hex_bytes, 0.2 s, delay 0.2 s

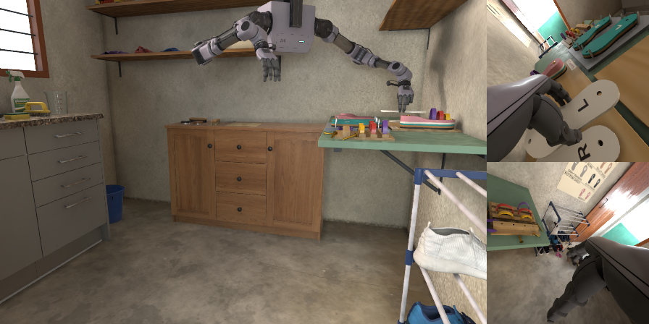R 121 -53 1472, 0 100 0, 39 0 -92, 96, tips 15 -12 123, 26 105 124, 5 106 125, -16 106 122, -40 102 103. L 884 105 1823, 0 100 -1, 30 1 96, 55, tips 15 -11 124, 23 -80 125, 5 -83 125, -12 -41 58, -27 -38 54. Base. Camera 1049, 0 22 98, 100 0 0

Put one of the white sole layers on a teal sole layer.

8008008008008008000008008008008008008008008008008008008008008008009E266F80E800800800945800800800800800800800800800800800800800800800800800800
